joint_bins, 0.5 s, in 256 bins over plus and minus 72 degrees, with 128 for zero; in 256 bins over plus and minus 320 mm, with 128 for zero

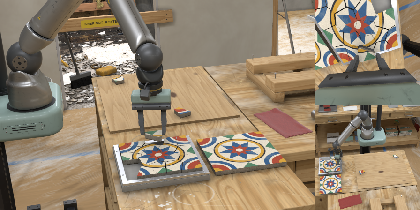R joints 13 38 -40 106 31 48 36, 406 -343 70, 0 0 -100, -97 25 1, 52. Torso joints 536. Base. Camera 200 -1729 723, 15 91 -38, 98 -18 -5

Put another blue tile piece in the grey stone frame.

129 129 129 128 129 127 128 93 128 128 128 128
